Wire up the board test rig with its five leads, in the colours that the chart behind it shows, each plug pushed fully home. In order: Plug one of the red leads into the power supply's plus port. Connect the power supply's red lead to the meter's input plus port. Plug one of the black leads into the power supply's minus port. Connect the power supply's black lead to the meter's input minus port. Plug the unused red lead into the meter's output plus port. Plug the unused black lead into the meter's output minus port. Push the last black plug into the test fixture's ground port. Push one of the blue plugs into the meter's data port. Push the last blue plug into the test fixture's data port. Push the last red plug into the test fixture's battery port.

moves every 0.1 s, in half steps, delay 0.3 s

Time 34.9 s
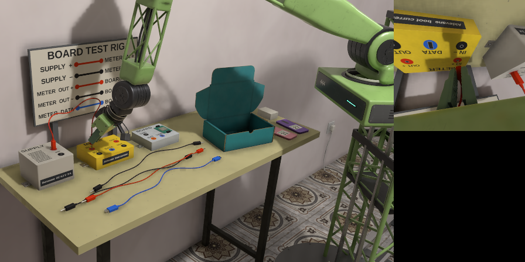C523 R423658576445580522463500407010e494497569

hold
hold
R500508500
R500516500
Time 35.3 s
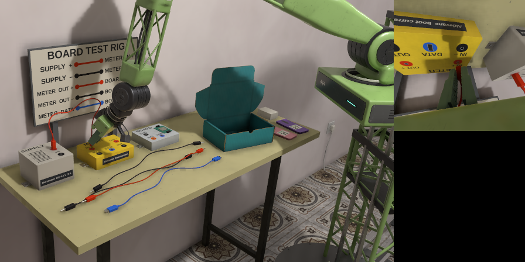C523 R423659576445580522463500407010e493498569

R500518500
R500520500
R500518500
R500522500
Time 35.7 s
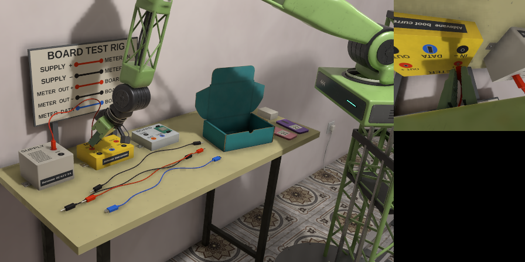C523 R423660576444580522463500407010e493499568

R500522500
hold
hold
hold
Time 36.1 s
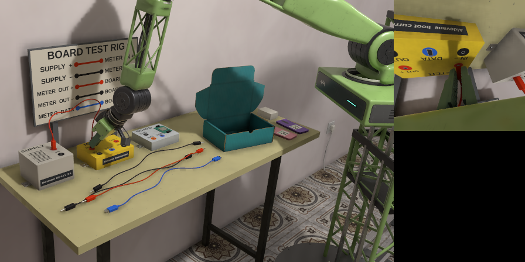C523 R424661576443579523463500407010e492501568

R500520500
R500522500
R500522500
hold
hold
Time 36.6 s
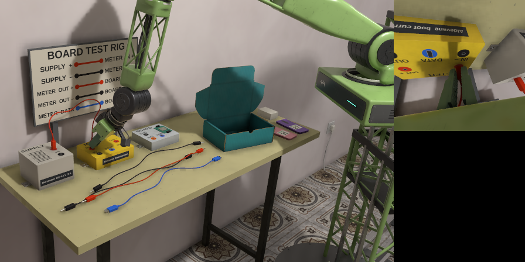C523 R424662576443579523463500407010e492501568

R500512500
R500506500498500497513
R500504500
hold
hold
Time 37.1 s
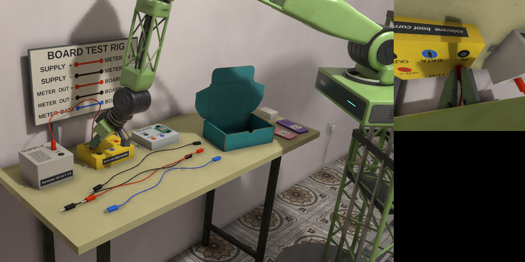C523 R423662576444580523463500407010e492501568

hold
hold
hold
R513482494
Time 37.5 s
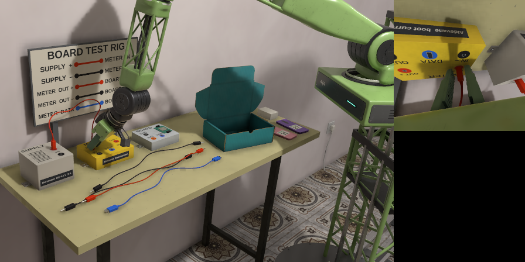C523 R424663576444580522463499407024e492501568

R529462487499500498500
R548450475494502494500
R556452466488508488500
R551468464483516484500
R539486467479522485500
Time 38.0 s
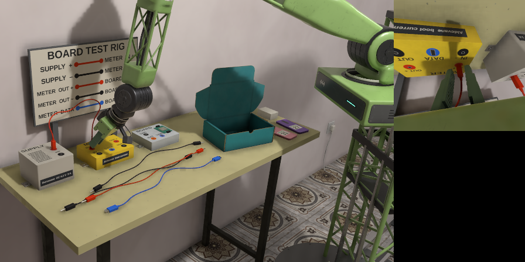C523 R428657574445581521463499407024e496493567

R521500473476524487500
R513502478476524487500
R508504483476526487500
R507506484474526488500
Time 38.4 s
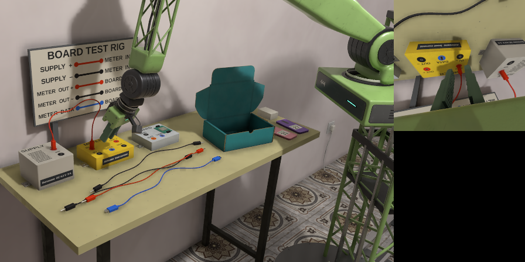C523 R437651568455588517453492412024e500486564

R504506484474524488500
R504506484474524488500
R504506484475524490500
R504506484475524490500
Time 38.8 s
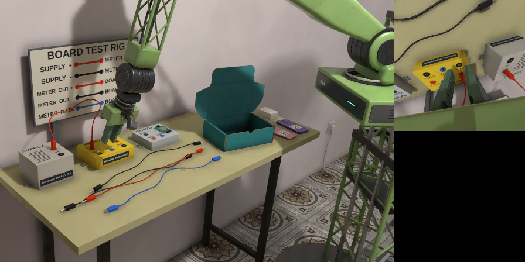C523 R439652563467594506434481428024e500484567

R506504482472524489500
R503504482472522489500
R503504482473522491500
R505504481471524492500
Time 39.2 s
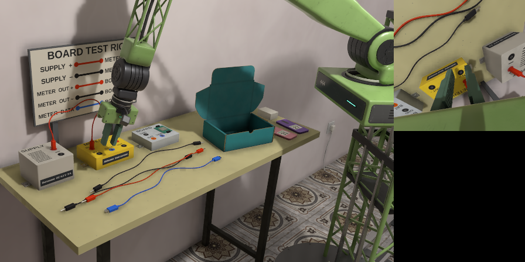C523 R440653559474596493420474446024e499485572

R503502482471524492500
R503502482471522492500
R503502482471522492500
R503502482474524492500
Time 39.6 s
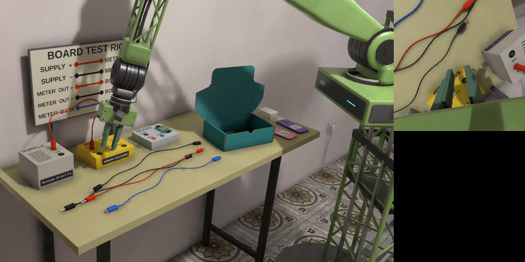C523 R441654555478595477410471467024e497487576

R505502481474524492500
R504502479471522492500
R503502482470522493500
R501500483473524493500
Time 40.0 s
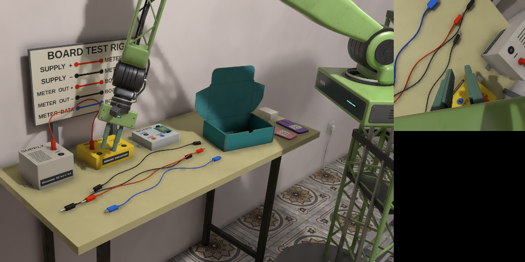C523 R442654551478590462404473490024e495489580

R502500480473524493500
R503502482473524493500
R501504483474524495500
R503502482472524496500
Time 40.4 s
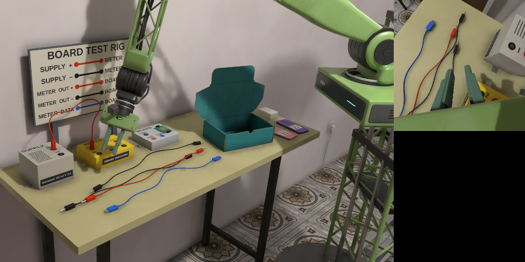C523 R442654546475582448403478512024e493493583

R502504480472526496500
R500508481474526495500
R501514478475526497500
R497522476475524497500
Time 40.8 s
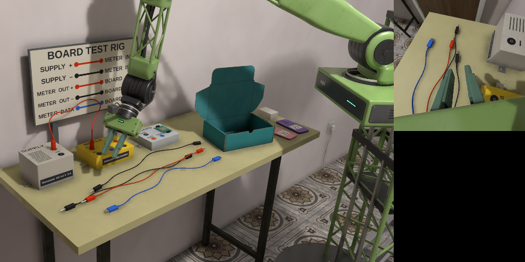C523 R443655542467571437407487534024e491499584

R492538472480518498500
R488546472487512501500
R491532482492506502500
hold
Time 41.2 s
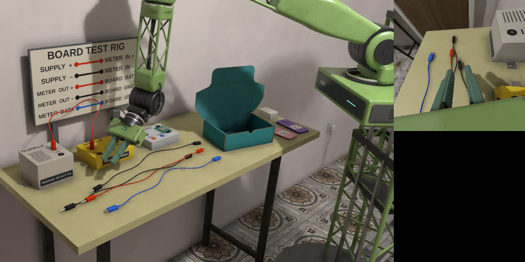C523 R443658538458561433414497551024e488505583

R500500500500500500500
hold
R499504498
R493512488500498500500
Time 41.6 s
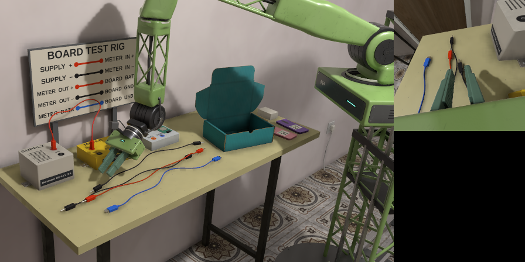C523 R441664534454556431417500556024e486514580

R485524476500496500500
R483530473500496500500
R486526478500496500500
R490522483
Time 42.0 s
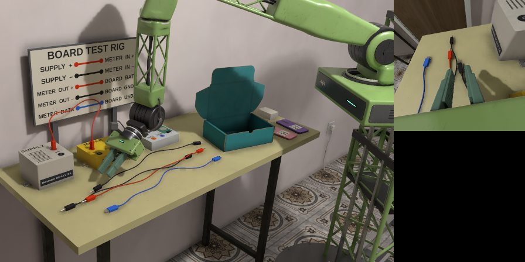C523 R440666532455556431416500555024e485517578

R492520486500500500477
R495512491500500500500
R499506498
hold
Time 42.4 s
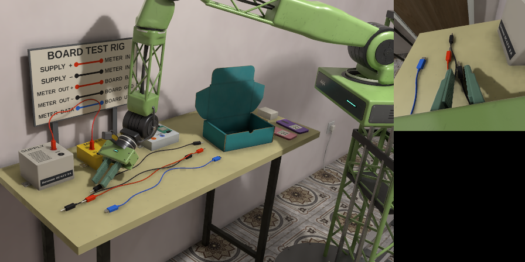C523 R437671528456556430415500553024e484522575

hold
R498480501504498502500
R497452502508496505500
R497430502516492507500
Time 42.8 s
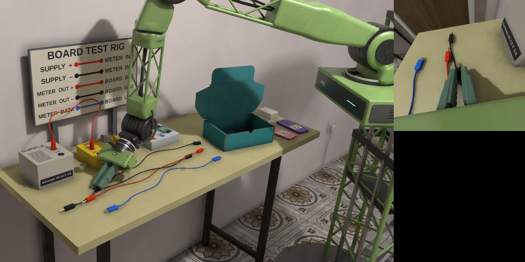C523 R437673527456556429415500553011e484523574

R495428503524486509500
R492436502530484510500
R492448502531484512500
R492460502531482512500
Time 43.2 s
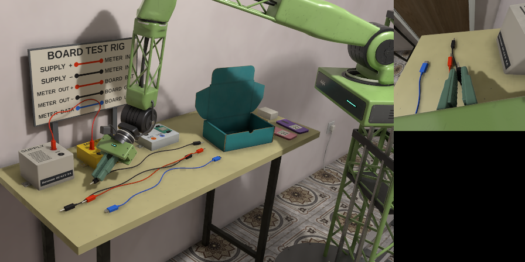C523 R436662527457560432413492548010e488508574

R490466504531482509500
R489472505531482509500
R489476505531482509500
R489484505533482508500
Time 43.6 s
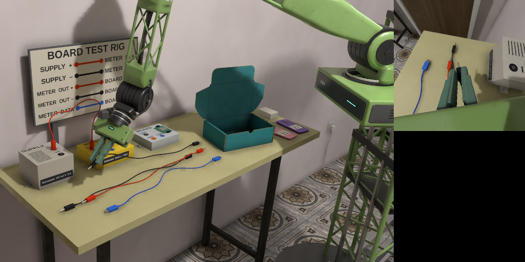C523 R434651528460571442409475532010e494495570

R489486505533482508500
R487490506530484507500
R485494507530484507500
R486496504532482506500
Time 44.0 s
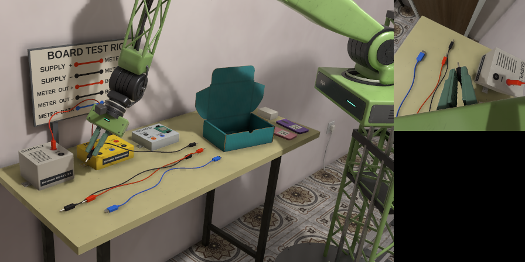C523 R432646529462581455408463512010e499487566

R486498504534482505500
R485500507534482505500
R485500507532482506500
R484500505531482505500
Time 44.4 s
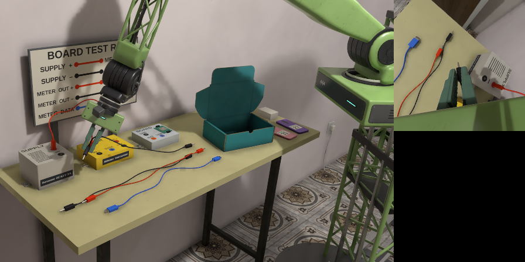C523 R429645530463587468409459493010e501485562

R484500505533484504500
R484500505534484502500
R484498505534482502500
R483496506533484504500
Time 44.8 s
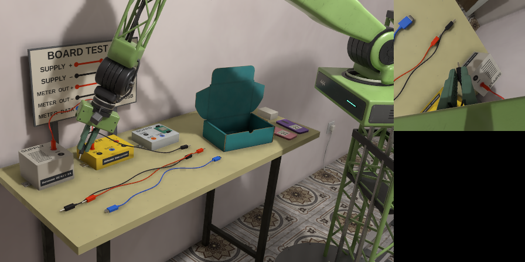C523 R426645532463592487414460468010e502486554

R483496506533484504500
R484496505534484502500
R481494507533484501500
R478494511535486500500
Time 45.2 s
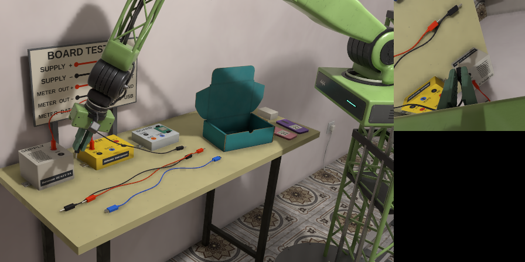C523 R422645533461592505420469448010e503488548

R474496516534488502500
R466506528532490502500
R457518540526494500500
R458522539515500502500
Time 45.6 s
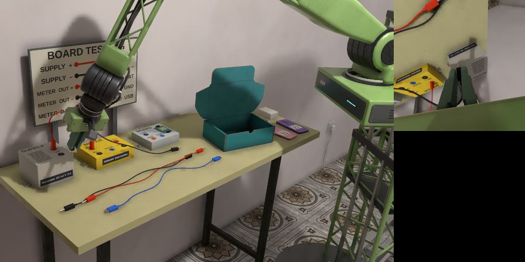C523 R418644535459588524428485433010e503492542

R468516529507502503500
R484508517
hold
hold
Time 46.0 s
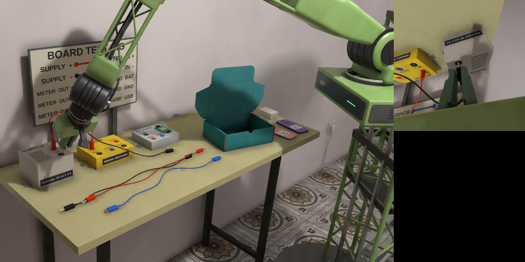C523 R409647543457583536430495429010e499501543

hold
R501502502503500498500
R501504502506500494500
R502506499
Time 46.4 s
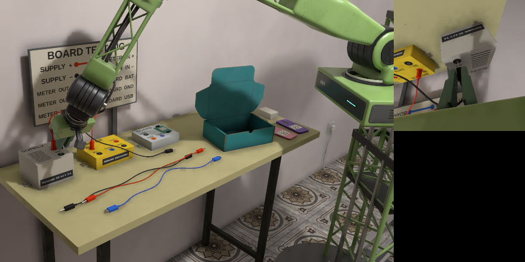C523 R408648544457583536430495429010e499501543

R501506502503500498500
R501506502
R500508500
hold
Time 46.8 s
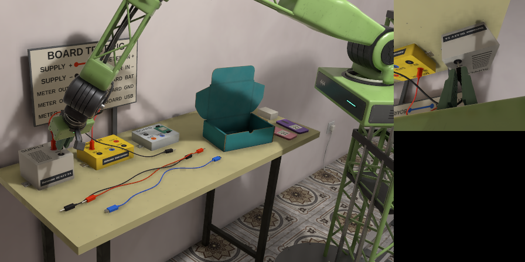C523 R408649544459583539430499429010e498503543

hold
hold
R500508500
R500514500
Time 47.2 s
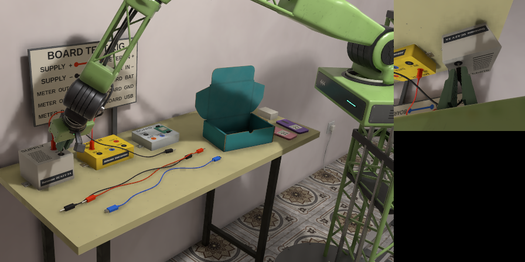C523 R408650544459582539430499429010e498504542

R500518500
R500518500
R500516500
R500520500
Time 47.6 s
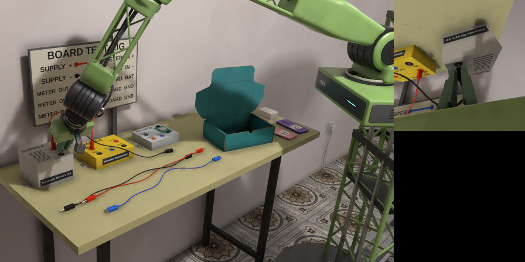C523 R408650544459582540430499429010e498505542

R500524500
R500526500
hold
hold
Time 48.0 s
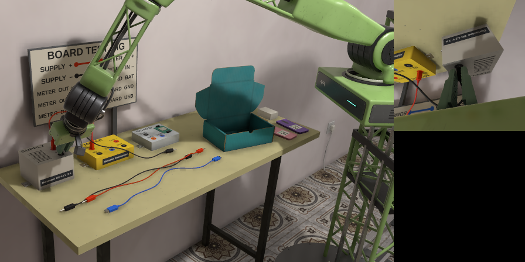C523 R408652544459582540430499429010e497506542

R500512500
R500506500496500498513
R500504500
hold
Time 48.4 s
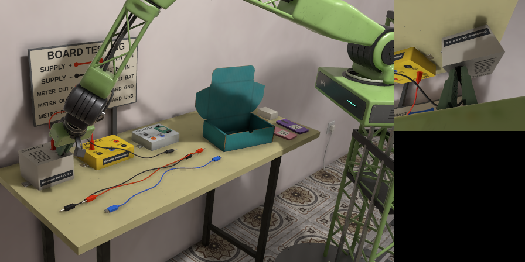C523 R408653544459582540430500429010e497507542

hold
hold
hold
R511482491500498500500
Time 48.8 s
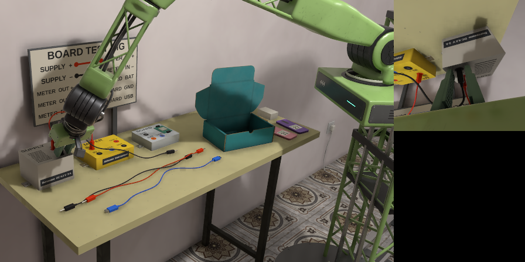C523 R408653544460582539430499429024e497507542

R522460479498494501500
R535446465498486501500
R545452458495478499500
R546468467491470496500
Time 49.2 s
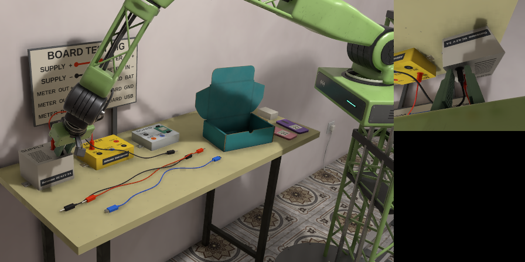C523 R409652544459583539430499429024e498505542

R543482486489468493500
R538498505486468492500
R535504519482468490500
R534506529482470485500
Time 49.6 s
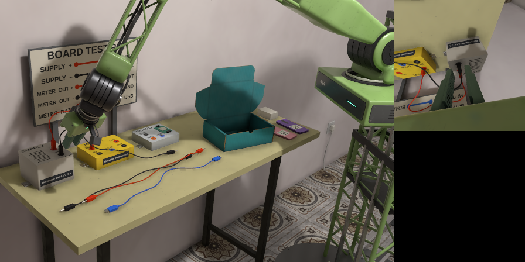C523 R418642536454584529442496418024e504491540

R534508533482470485500
R536510536482472483500
R541510540482472478500
R540508543482472478500
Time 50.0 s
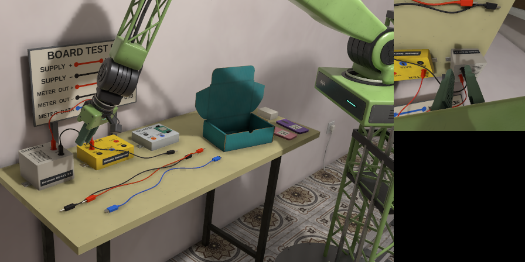C523 R427642540457590505465489407024e505482554

R542510542484474477500
R543510544487474475500
R543510547490474476500
R543510547492474475500
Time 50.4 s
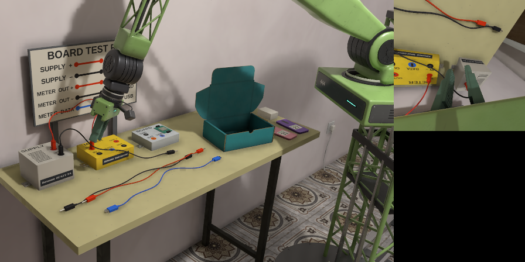C523 R435643548472595486483480404024e502479569

R542510545495474473500
R542508545498474473500
R540508543500474474500
R539506544504474472500
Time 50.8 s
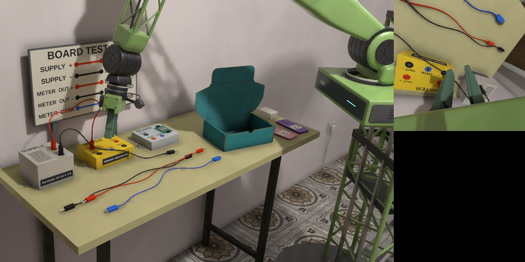C523 R444645557491597476496475403024e500480578

R538506543507474473500
R537508541509476473500
R534506540512476474500
R533506539515476475500
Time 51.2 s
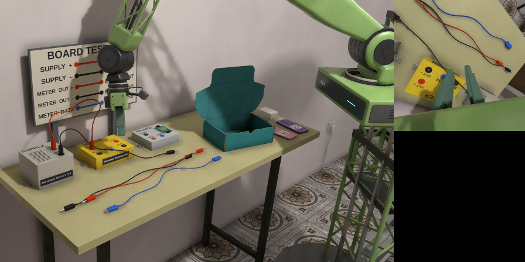C523 R454647568518596478512476404024e497485586

R532504537516476476500
R531506535519476477500
R527504533520478479500
R526504531520478479500
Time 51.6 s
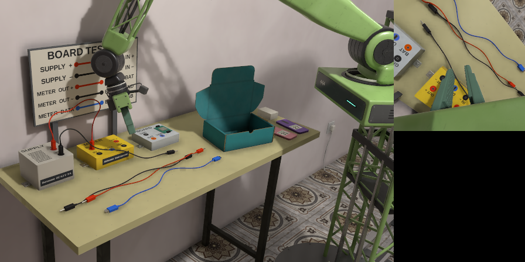C523 R461648577539592492525481405024e494491586

R526504531521478478500
R526506531524478478500
R526506531524480478500
R528510530522480479500
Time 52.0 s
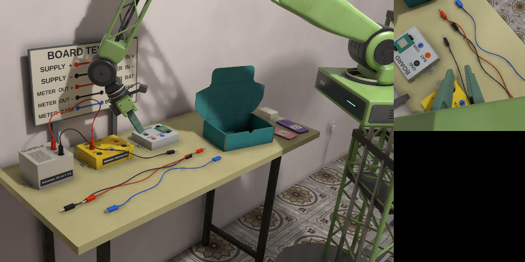C523 R468649584553584513539489408024e492497581

R528518530522480479500
R529528529521484480500
R528536527516490483500
R519526516508494490500
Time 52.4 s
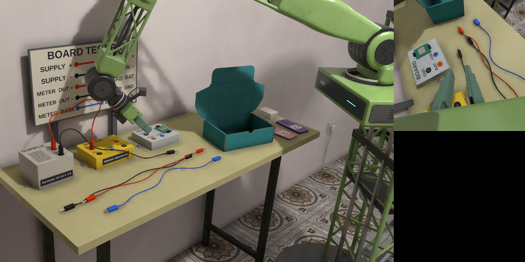C523 R473650590561572532550496413024e490503577

R508508505
R502500499502500499500
hold
hold
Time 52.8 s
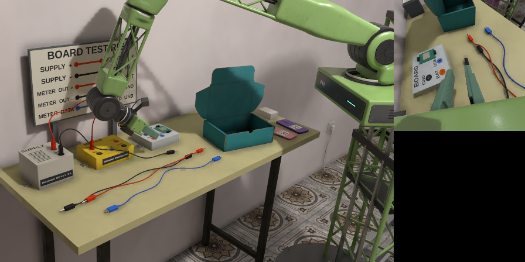C523 R478656596566560546557500418024e486514574

R518516503500494500500
R535536504500488500500
R540542504500486500500
R535536507498488501500
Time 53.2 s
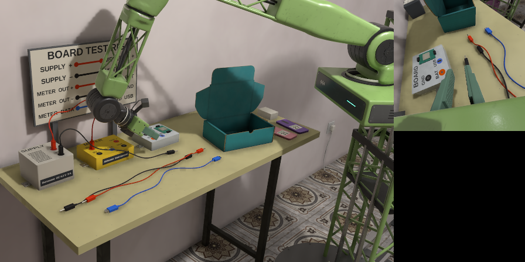C523 R478656596566560546557500418024e486515574

R531532509498492501500
R528530511500494500500
R523526511500496500500
R519524512500496500500
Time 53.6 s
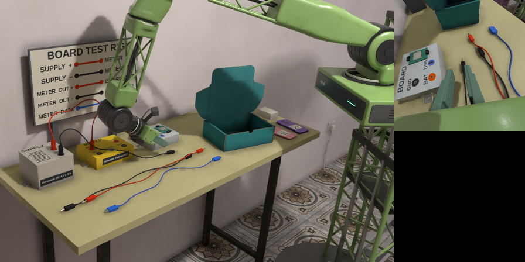C523 R487665597561560552565500424024e486519571

R515522512
R510520508500500500477
R505512504
hold
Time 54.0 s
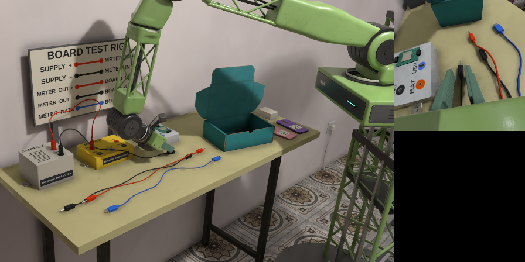C523 R492671600559560554567500426024e485522571

hold
hold
hold
R497476499497502507500
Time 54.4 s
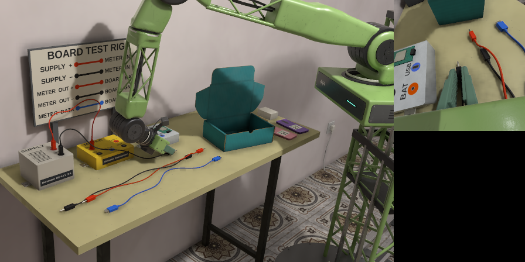C523 R493673601560560554567500426011e484524571

R495450496495506510500
R491442489489514516500
R483454484483520522500
R481464484482522525500
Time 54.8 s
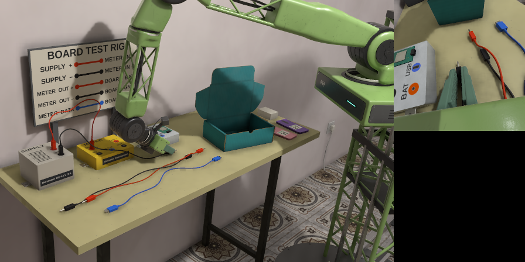C523 R493672601559561553567500426010e485521572

R481472481482522525500
R478482479482522525500
R476484480483522527500
R475488478483524527500
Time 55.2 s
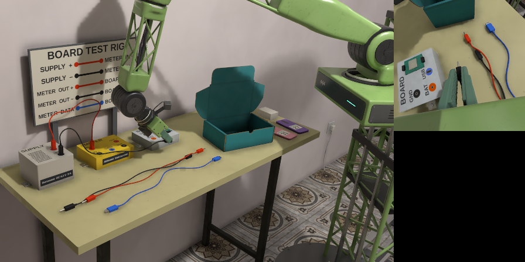C523 R490661598554575539556502417010e490503577

R474490476483524527500
R468492475486524527500
R466492471489522528500
R465494470489522528500
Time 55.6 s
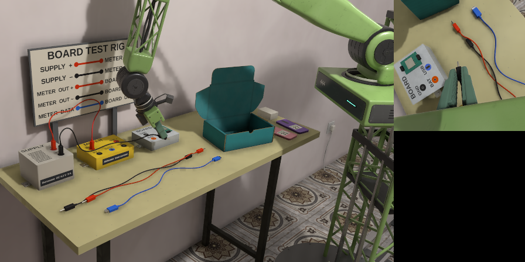C523 R484657592541589518539500408010e495490585

R462496469490524530500
R460496468490524530500
R456498466493522530500
R454498467495522531500
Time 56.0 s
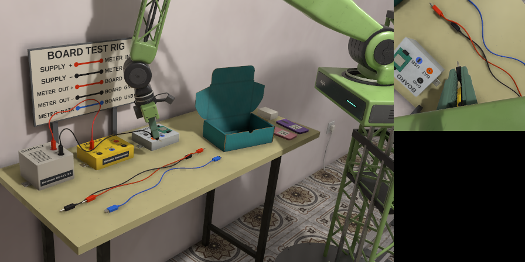C523 R477656587526596506525499403010e497485586

R455498464495522531500
R452496464498522532500
R451496462501520532500
R451496462501520532500
